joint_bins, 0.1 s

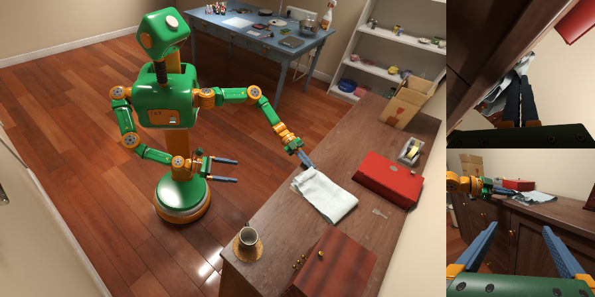R joints 64 -13 -94 60 1 10 -115, 349 302 830, 9 99 -11, 100 -9 0, 80. L joints 92 110 -126 72 -108 -25 164, 327 632 828, 86 47 -18, -26 72 64, 2. Torso joints 633. Camera 908 200 1554, -69 6 -72, 4 100 5

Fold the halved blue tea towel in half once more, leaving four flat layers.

129 128 128 129 128 127 129 255 117 126 132 130 146 124 123 0 127
